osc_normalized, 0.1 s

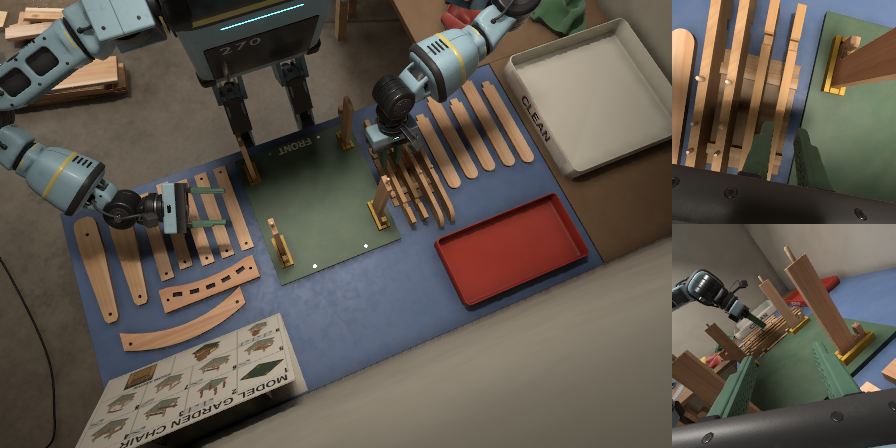R 396 -221 150, 31 95 -9, 86 -32 -39, 60. L 413 203 100, 27 0 -96, -1 -100 0, 23. Base. Camera 782 -126 1112, -25 13 -96, 38 93 3

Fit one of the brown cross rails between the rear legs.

[0.000, 0.000, 0.000, 0.000, 0.000, 0.000, -0.09, 0.001, 0.006, -0.008, 0.004, -0.001, 0.001, 0.58, 0.000, 0.000, 0.000]
